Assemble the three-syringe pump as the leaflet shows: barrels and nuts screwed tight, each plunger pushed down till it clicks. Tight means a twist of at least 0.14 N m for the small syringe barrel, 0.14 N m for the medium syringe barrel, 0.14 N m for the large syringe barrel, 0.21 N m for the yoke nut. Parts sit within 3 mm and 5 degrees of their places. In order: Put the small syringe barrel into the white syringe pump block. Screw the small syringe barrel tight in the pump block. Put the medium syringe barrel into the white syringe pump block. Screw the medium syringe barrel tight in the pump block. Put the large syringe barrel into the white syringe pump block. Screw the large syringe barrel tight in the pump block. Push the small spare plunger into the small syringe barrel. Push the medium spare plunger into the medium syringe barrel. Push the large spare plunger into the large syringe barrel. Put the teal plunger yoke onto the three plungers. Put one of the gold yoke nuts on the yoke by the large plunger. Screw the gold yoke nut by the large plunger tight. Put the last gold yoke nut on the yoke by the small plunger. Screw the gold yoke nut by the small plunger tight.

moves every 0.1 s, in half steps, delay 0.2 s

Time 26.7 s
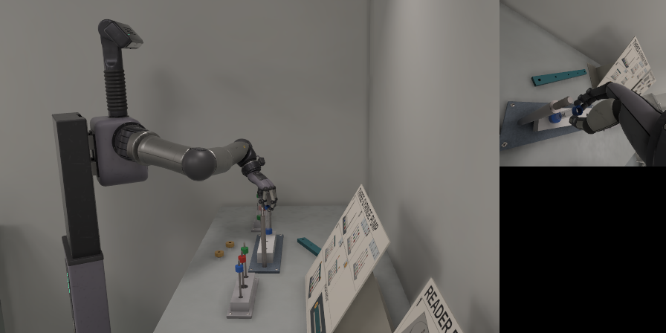C512 R510614640500600500568500427018t511524604i521554606m505556605r491536547e463567588

R497498500500376500500t501499500r500498505
R497496500501362498500r500499505
R496498502501360498500r500500504
R499496502501364498500
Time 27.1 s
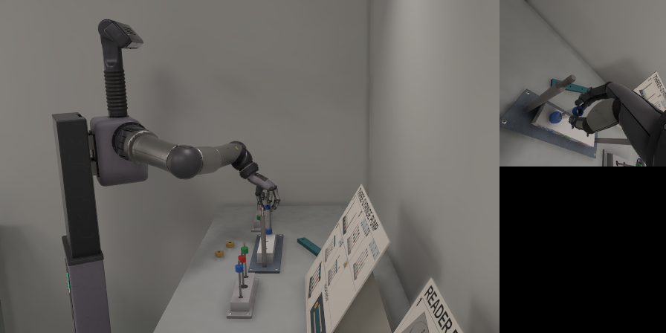C512 R510614640499600500596501474019t512524604i520555605m505556605r491534552e455563580

R500496503501372498500r500500502
R502496501503378497500
R503496500503382497500
R504496501503382497500
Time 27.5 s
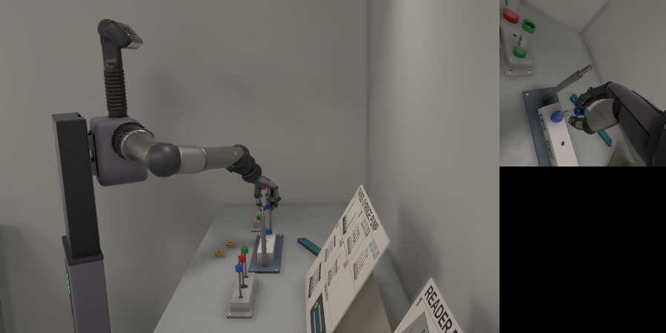C512 R509614640498600499588502548020t512523604i520556605m505556605r491534555e443559572

R503494503503378497500
R502496504504374498500
R500496506503366500500
R499496504503360500500
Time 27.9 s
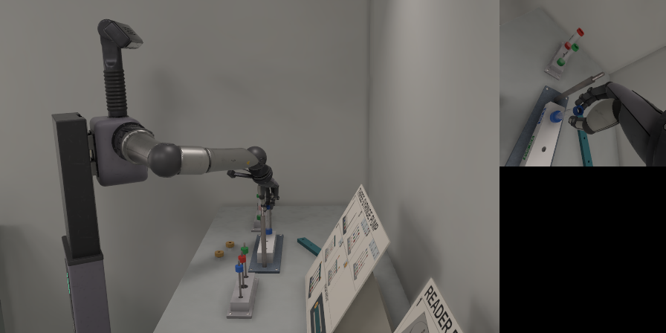C512 R510614639499600498538502592020t512523604i520556605m505556605r491534555e444560572

R498496506503356500500e586532575
R499496504503362500500t500504500i500496500m500495500
R497498503502384501500
R497498503502424501500i500496500m500495500
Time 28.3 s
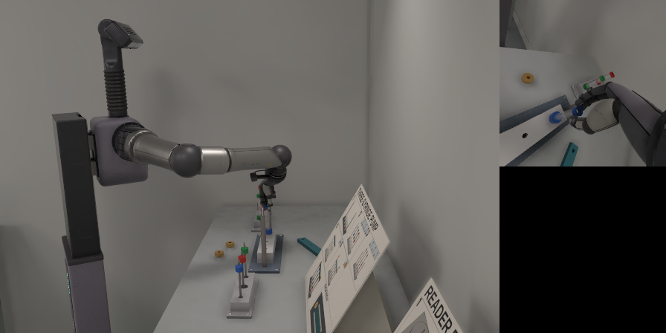C512 R510614639500600499461501592020t512523604i520555605m505556605r491534555e457562581

R496498502500480500500t500499500i500496500m500494500
R497498500498536499500i500496500m500494500
R497498500498586499500t500501500i499500500m500499499
R498500499498620499500t501507498i499499499m500499498r500500499
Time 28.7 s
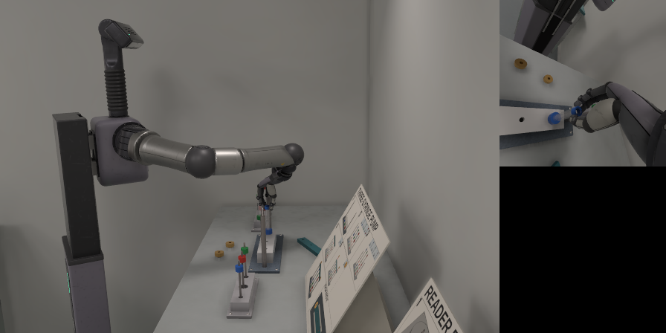C512 R510614640500600500430500572013t513524604i520551605m505550606r491534555e465565590

R498500499500638500500t501512497i499497499m500496497r500500498
R497498500500642500500t502513496i500495498m499494497r500500497
R497498500503638500500t502511497m499493497
R497498503503632500500i499494498m499492497r500500498
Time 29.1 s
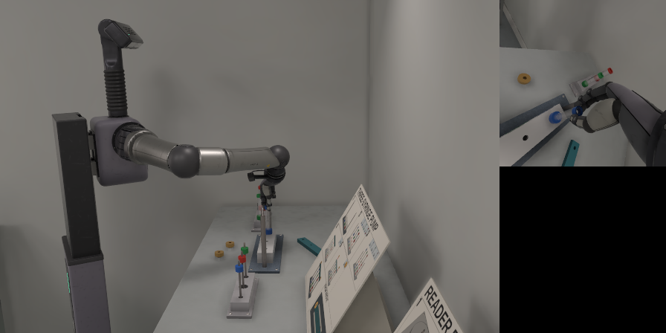C512 R510614639500600498488502599011t512527604i520551605m506550605r491534554e456563580

R497498503504624498500r500500498
R497498503503620497500r500500498
R496498502501618498500m500493497r500500498
R497498503501622498500
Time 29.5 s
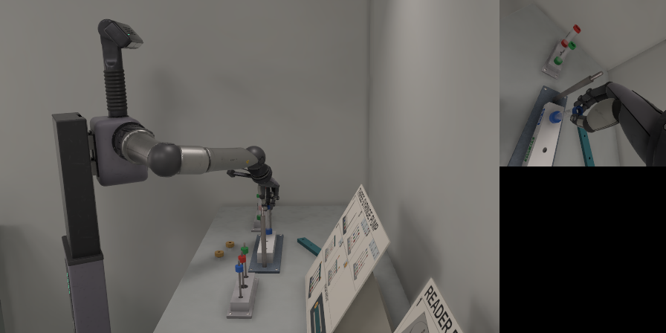C512 R510614639499600498558502581010t512528604i520551605m505550605r491534551e444559572

R497498503503626497500r500501498
R497498503501634496500
R497498503500640494500
R500498503498644496500r500501498e587536565
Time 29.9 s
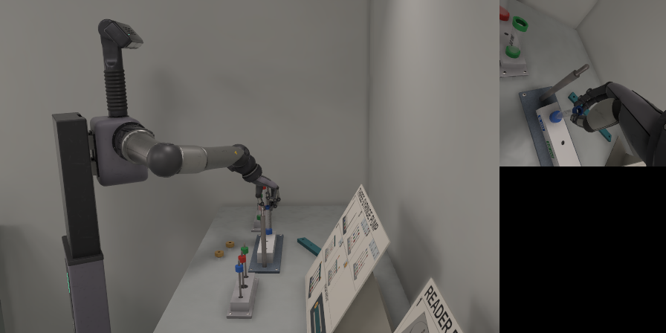C512 R510614639498600499597502526009t512528604i520551605m505550605r491534549e444559572

R500496503498640496500t502506498i499496498m500496498r500501499
R499498502500620497500t500502500i500499500m500499500r500500501
R497496503500584497500t500499500i500502500m500502500r500499501e549528553
R497498503498526499500t500499500i500503500m500503500
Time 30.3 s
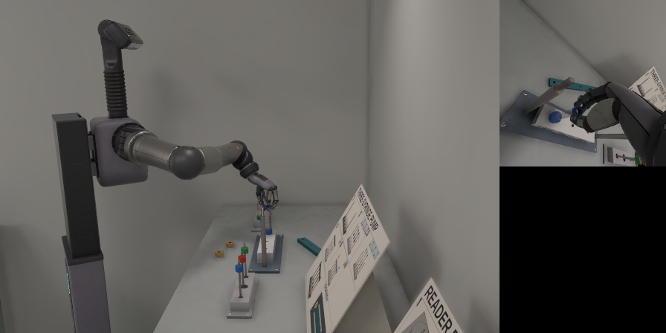C512 R510614639499600500586501450010t512527604i520550605m505550605r491535547e456564581

R497498503498470499500t501498500i500504500m500503500
R497498500500418500500
R497498500500384500500
R497496500500366500500m500502500r500500503
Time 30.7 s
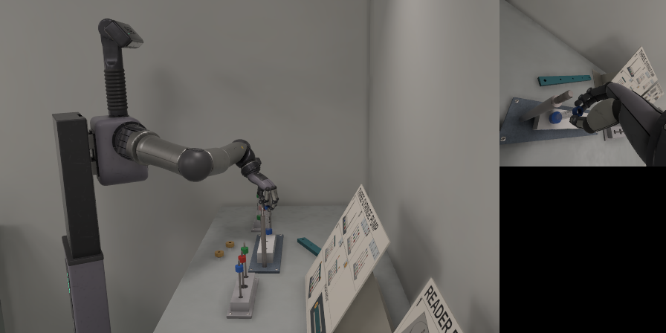C512 R510614640499600500579501439016t511525604i520554605m505553605r491534548e461566585

R497496500501360498500r500499505
R499496502501362498500t501499500
R499496502503368497500r500500504
R502496501503376497500
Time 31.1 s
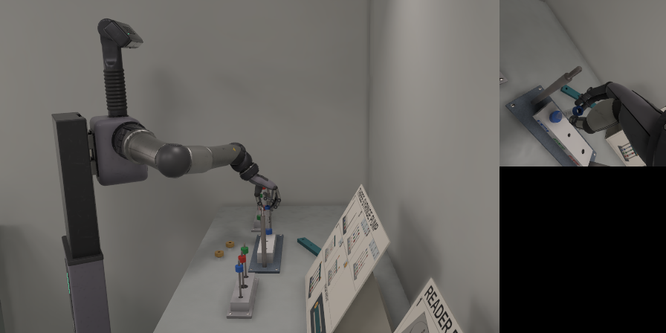C512 R510614639498600499600502509018t512524604i520555605m505555605r491534552e449561575

R503494503503382497500
R503496503503382497500
R503496503504380498500
R502496504504374498500
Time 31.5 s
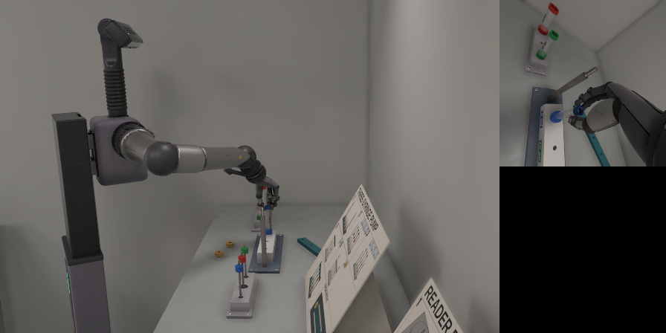C512 R510614639499600498570502572019t513523604i520555605m505555606r491534555e442558571

R500494506504368498500e564524545
R499496504503360500500
R498496506503356500500
R499496504503360500500t500504500i500496500m500495499e581532578
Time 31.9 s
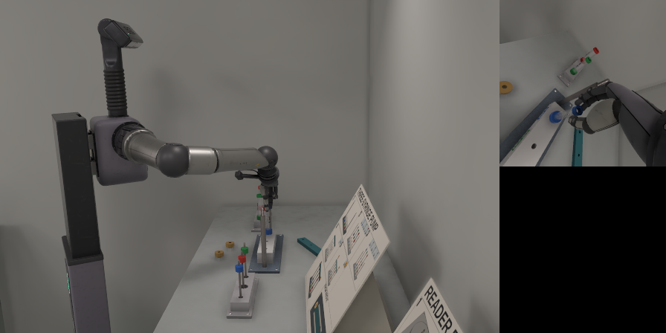C512 R510614639500600499505501600019t513523604i520555605m505555605r491534555e449561575

R499496504503380500500
R496498502500412500500t500504500i500496500m500495500
R497500500500468500500t500499500i500495500m500496500
R497498500498524499500i499500500m501496500
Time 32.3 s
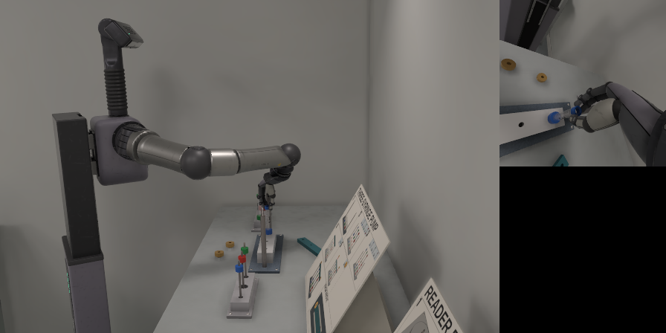C512 R510614640500600500436500577013t513526604i520552605m505551605r491534555e462565587

R497500500498578499500t500503500i499499500m501500500
R498500499500614500500t500509498i499497499m500499499r500500499
R498500499500634500500t501514496i499495498m499496497r500500497
R497498500502642501500i499494498m499494497
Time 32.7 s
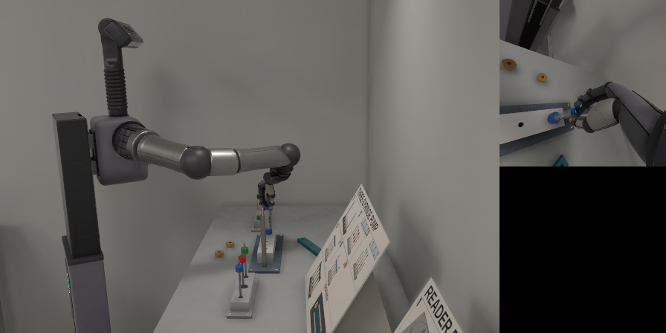C512 R510614640501600500447501585013t513525605i520551606m506550606r491534555e463565587

R496498502502640501500t503512496i499493498m500493497
R497498503503634500500r500500498
R497498503501626498500r500500498
R497498503501620498500t504511497r500500498
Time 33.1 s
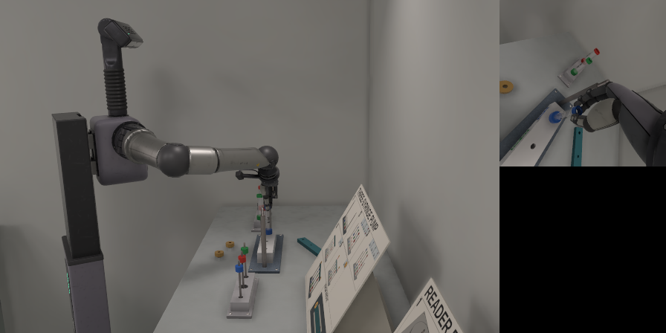C512 R510614639500600498523502597010t511528604i520551605m505550605r491534552e449561575

R497498503501618498500
R497498503501620498500r500501498
R497498503503626497500
R499498504501632496500
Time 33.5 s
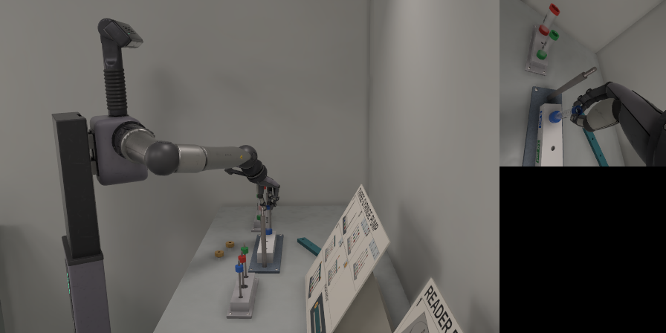C512 R510614639498600498579502561009t512528604i520551606m506550605r491534550e442558571

R499498504500640494500m499493497r500501498e567530545
R499498504498644496500
R500498503498642496500t503508498i499494498m500495498e591544576
R500498503498624496500t501503499i500498499m500499499r500500501
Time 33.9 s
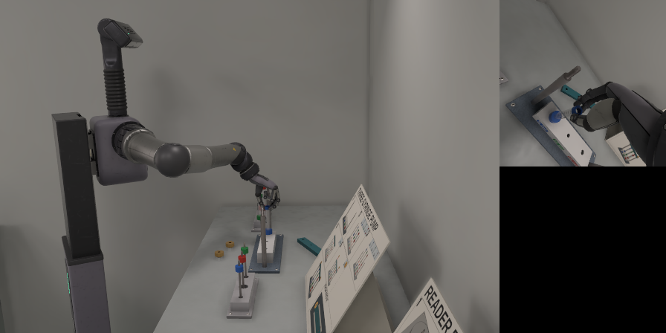C512 R510614639498600500600502491009t512528604i520551606m505549605r491535548e448560575

R499498504498598496500t500499500i500501500m501501500r500499501
R497498503498560499500t500499499i500503500m500503500r500499501
R497498503498530499500t501498500i500504500m500504500
R499498502t501498500i500504500
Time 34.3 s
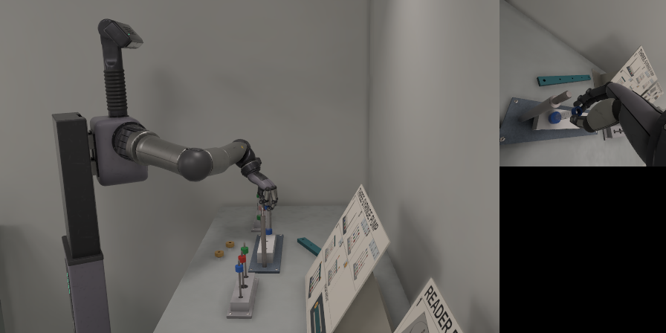C512 R510614639500600500572501431012t511526604i521551605m506551605r491535548e461566585

hold
Rm500502500r500500503
Rt501499500r500499505
R499498502500488500500i499500500
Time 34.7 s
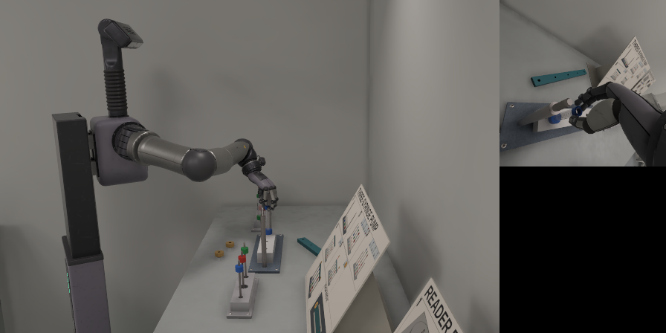C512 R510614639500600500566500425018t512524604i521555605m505554605r491535548e463567588

R499498502500466500500r500499504
R499498502500434500500r500500503
R497498500500400500500
R497498500500376500500
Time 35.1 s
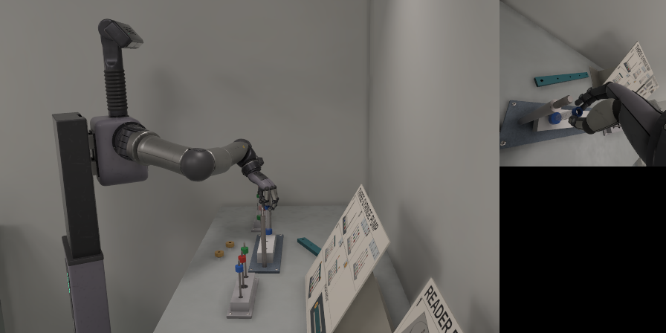C512 R510614640500600500574500433019t513523604i520555605m505555605r491534554e463567587

R496498502501362498500
R496498502501360498500
R497498503501364498500
R499496502501372498500
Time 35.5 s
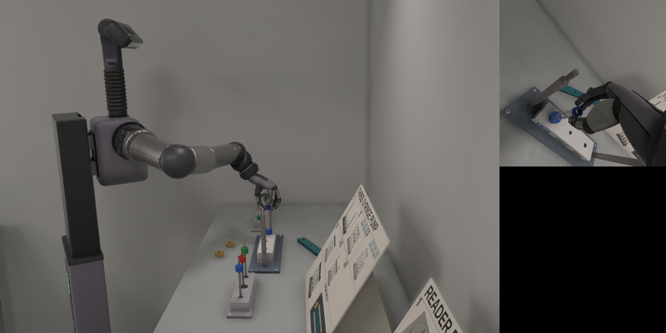C512 R510614639499600499600501495019t513523604i520555605m505556605r491534555e451562577

R502496501504378498500
R504496501504382498500
R504496501503382497500
R503496503503378497500
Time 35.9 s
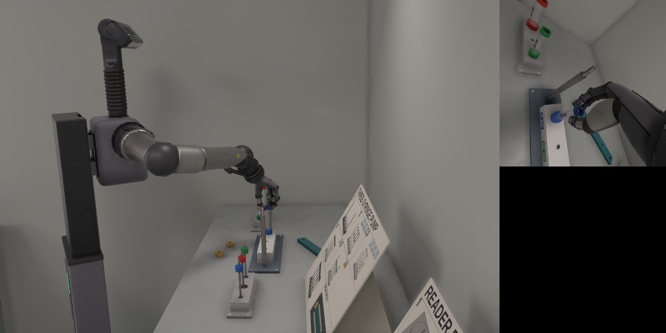C512 R509614639498600499577502564019t513523604i520555605m505556605r491534555e442559571

R500496503503372497500
R499496504503364500500
R498496506503360500500
R498496506503356500500e588536576
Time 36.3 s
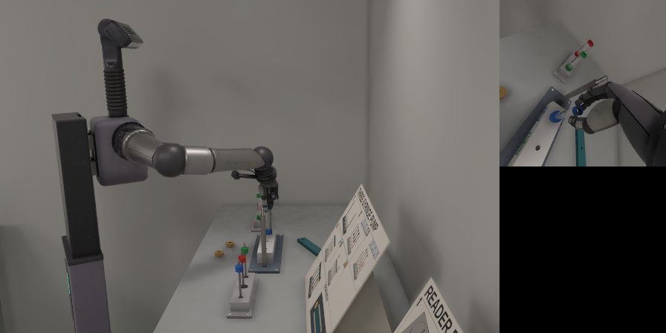C512 R510614639500600499519501598019t513523604i520555605m505556605r491534555e447560574

R499496504503366500500t500504500i500495500m500496500
R497498503502386501500
R499498502500428500500t500504500i500495500m500496500
R499498502500484500500t500499500i500494500m500496500
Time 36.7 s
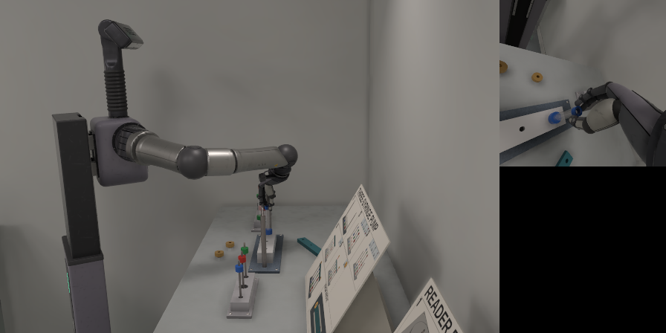C512 R510614639500600500444500583016t513525604i520553605m505554605r491534555e461564585

R497498500500542500500i500499499m500496500
R497498500498592499500i500500499m500496500
R498500499500622500500i500499499m500499500
R498500499500638500500t500505499i499495499m500498499
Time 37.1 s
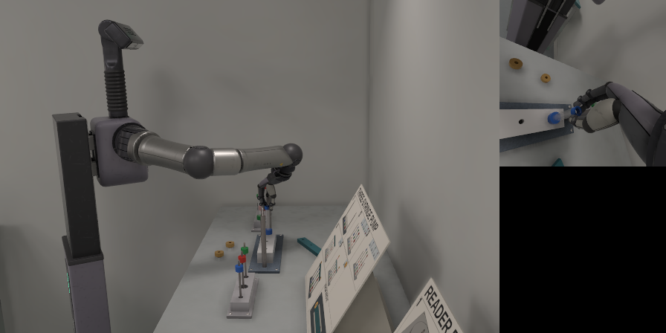C512 R510614640500600500438500579013t513524604i520551606m505550605r491534555e464566589

R497500500500642500500t501510498i499492499m499496498r500500498
R497498500501638498500t501513496i498491498m499494497
R499498502503632500500r500500497e433476458
R499498502504624498500m500493497
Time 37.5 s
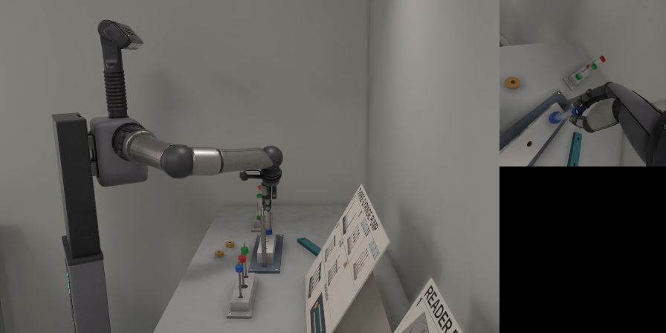C512 R510614639500600498509502600010t512527604i520549606m505550605r491534554e452562577

R499498502503620500500r500500498
R499498502501618498500t503510497r500500498
R499498502501622498500r500500498
R499498502501628496500
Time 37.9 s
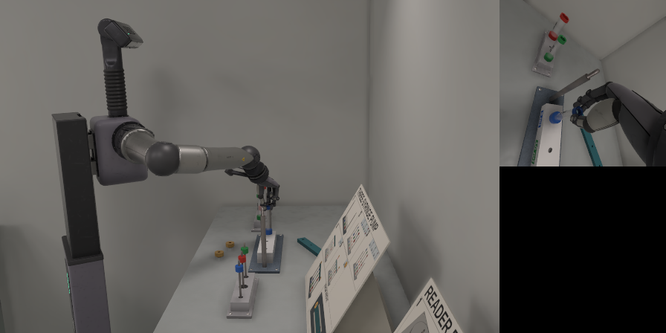C512 R510614639498600499572502570010t512527604i520549606m505550605r491534552e443559572

R499498502501636496500i499492497r500501498
R499498502500642494500e572530549
R499498502498644496500
R499498502498638496500t501506498i499495498m500496498e588542576
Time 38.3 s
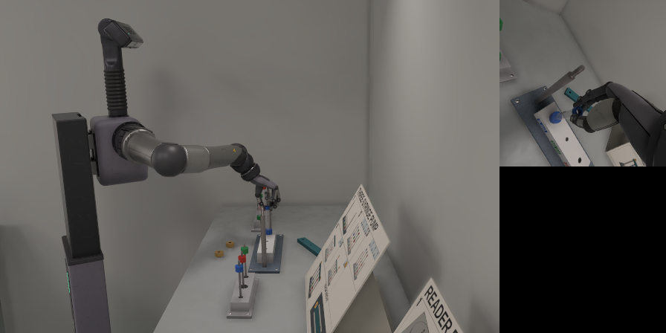C512 R510614640498600500600502505010t512527604i520549606m505550605r491535549e446560573

R499496502497616497500t500501500i499500500m500499500
R496498502498578499500t500499500i500502500m500502500r500499501
R496498502498522499500t501499500i500504500m500503500
R497498500500464500500t501497500i500504500m500504500
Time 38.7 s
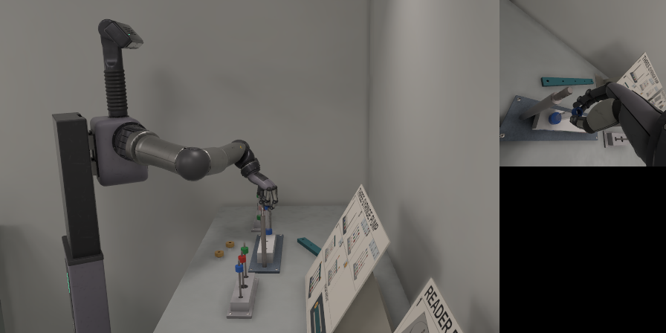C512 R510614639499600500577501436012t511525604i520549605m505550606r491535549e460565584

R497498500500414500500t501498500
R497498500500380500500i500505500m500503500r500500501
R496498502501364498500t501501500r500500503
R496498502501360498500t501500500i500502500r500500504
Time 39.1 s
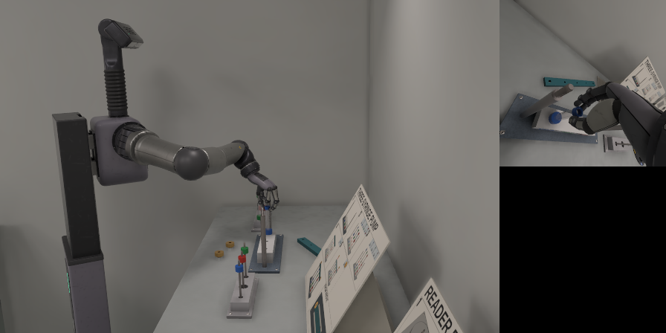C512 R510614639499600500589501453018t512523604i520553605m505555606r491534550e459565583

R497496503501364498500r500500504
R499496502501368498500r500500503
R502494501503376497500
R504496501503382497500
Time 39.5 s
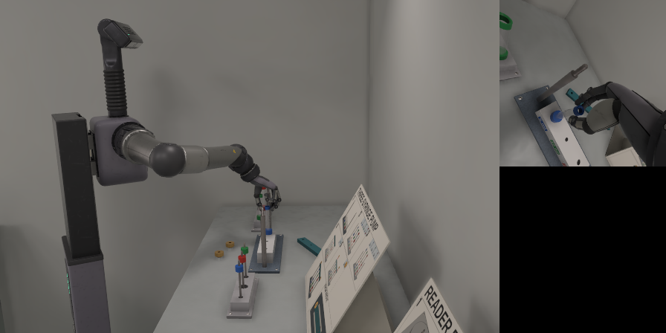C512 R509615640498600499595502530020t513523604i520556605m505556605r491534554e445560573

R504496501503382497500
R503496503504378498500
R502496504504374498500
R499496504504366498500
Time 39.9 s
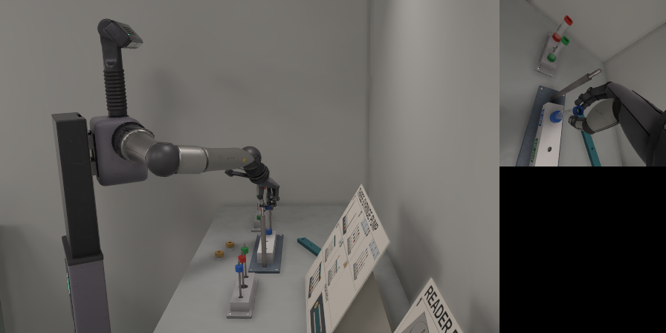C512 R510615639499600498555502583020t513523604i520556605m505556605r491534555e443559572

R498496506504360498500e578530560
R498496506503356500500
R498498506503362500500t500504501i499494500m500494500
R497496503502382501500e569524573
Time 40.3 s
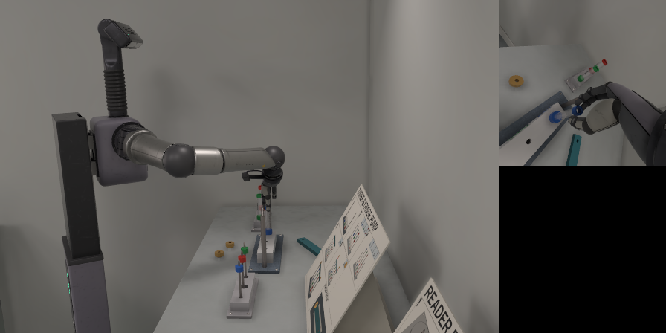C512 R510614639500600499483501599020t513523604i520556605m505556605r491534555e453562578

R499496502500418500500t500504500i500494500m500494500
R497498500500474500500t500501500i500496500m500494500
R497498500498530499500t500503499i500498499m500499499
R497500500498582499500t500509498i499496498m500498498
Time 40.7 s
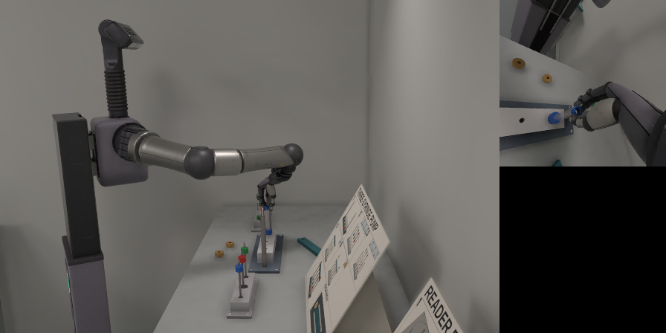C512 R510614640500600500429500570013t513525605i520551606m505550606r491534555e465566589

R498500499500616500500t501514496i499494497m499496497r500500497
R497498500500636500500t502515495i499493497m499494497
R497498500500640500500
R497498503503636500500i498493498m500493497r500500498
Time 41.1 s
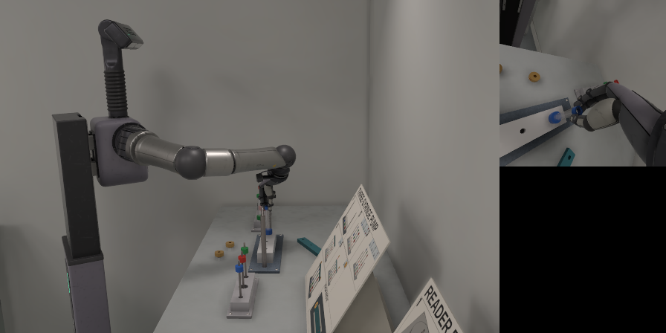C512 R510614639500600499466501594010t512527604i520550605m505550605r491534554e459564583

R497498503503630500500r500500498
R497496503504624498500t504512496r500500498e447480470
R497498503501618498500
R497498503501614498500r500501498
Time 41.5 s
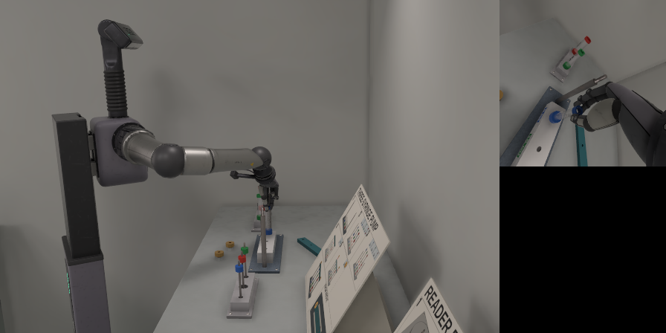C512 R510614639499600498542502591009t511528604i520550605m505550605r491534551e446560573

R497498503501616498500
R499498504501622498500
R500498503500632497500r500501498
R500498503500640497500
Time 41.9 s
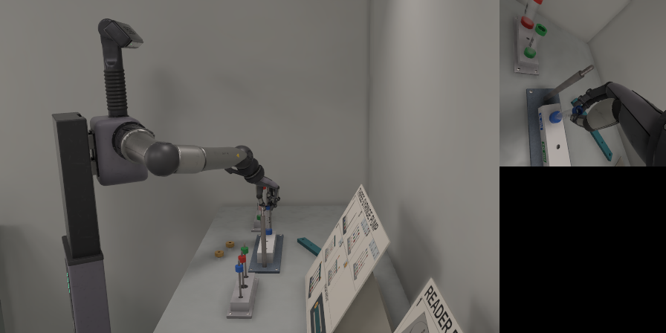C512 R510614639499600499589502546009t512528604i520551605m505550605r491535549e442559571

R500498503498644496500e584538562
R500498503497642497500t503509498i499494498m500495498
R500498503497622497500t501503499i500498499m500498499
R499496502497598500500t500500499i500501500m500501500r500500501
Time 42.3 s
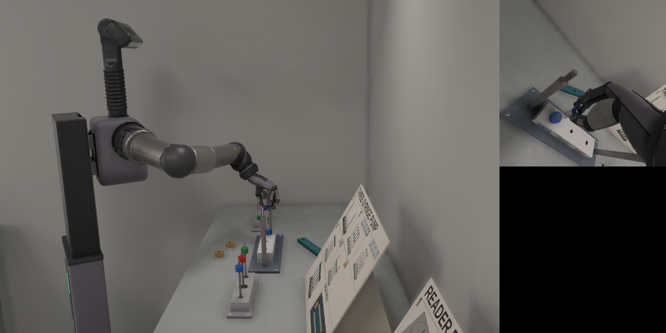C512 R510614639499600501596501470010t512528604i520550605m505550605r491536547e452562577

R499498502497562500500t500499499i500503500m500503500
Rt501498500i500505500m500504500
Rt501498500
hold
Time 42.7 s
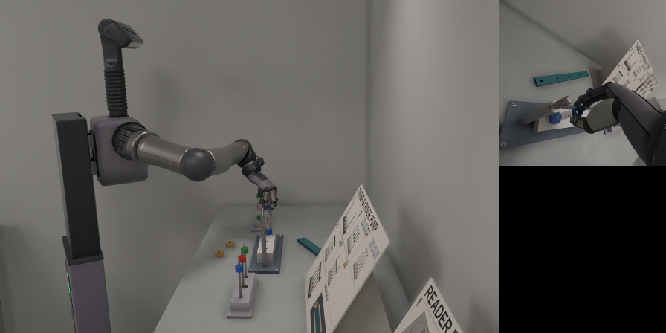C512 R510614640500600501568501427014t511525604i520552605m505552605r491536548e462567587

hold
Rt501500500m500501500r500499503
R499498502500488500500r500498505
R499498502500466500500t501499500r500498505
R499498502500434500500r500499504
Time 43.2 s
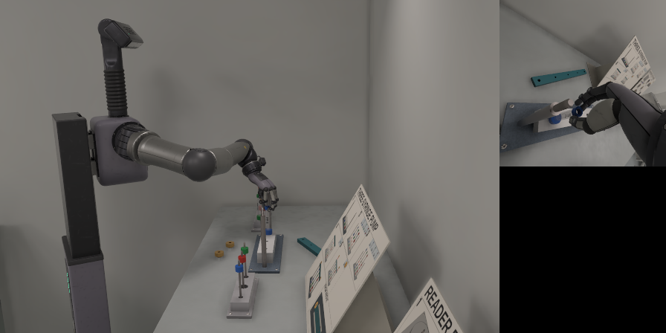C512 R510614639500600500566500425018t512524604i520555605m505555605r491535549e463567588

R497498500500400500500r500500503
R497498500500374500500
R496498502500362500500
R496498502501360498500
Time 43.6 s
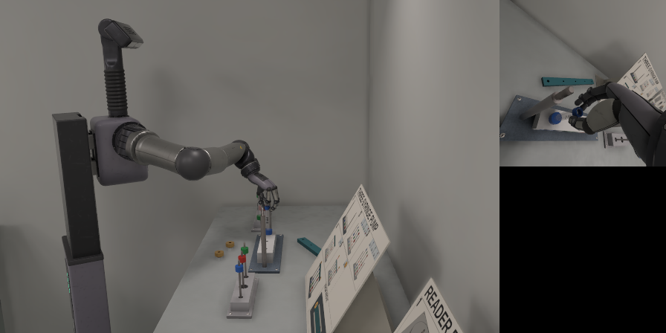C512 R510614640499600500586501449020t512523604i520555605m505555605r491533554e458565583

R496498502501364498500
R499496502503370497500
R502496501504378498500
R503496500503382497500
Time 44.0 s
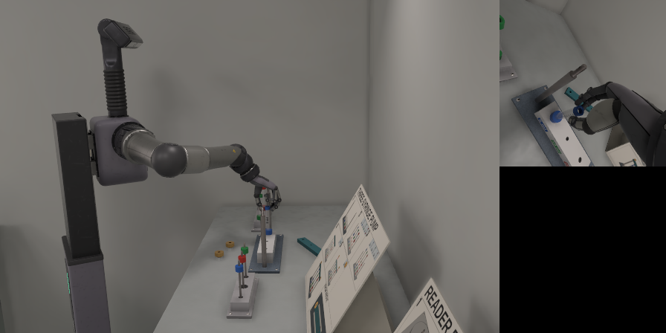C512 R510615640498600499597502525020t513523604i520555605m505555605r491534555e445560573

R504496501503382497500
R502496504503378497500
R500496506503372500500
R499496504503366500500
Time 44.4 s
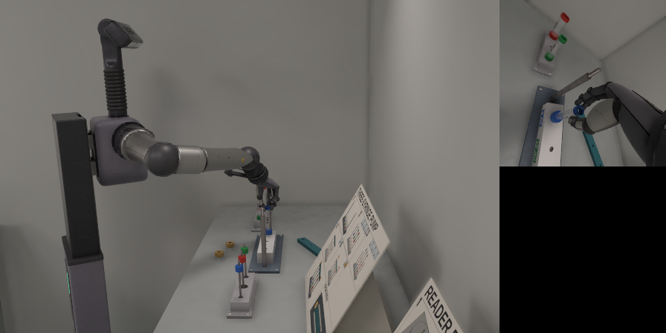C512 R510615639499600499559502580020t513523604i520555605m505556605r491534555e443559572

R499496504503360500500
R499496504503356500500e582538573
R498496506503364500500t500504500i500496500m500495500
R496498505502386501500
